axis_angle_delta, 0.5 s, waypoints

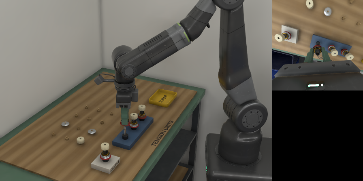R 469 65 110, 0 0 -100, 7 -100 0, 27. Camera 285 1140 780, 12 -88 -46, -99 -14 0

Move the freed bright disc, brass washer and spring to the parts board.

position: 0.1 0.0 -0.9; gripper: 1.9
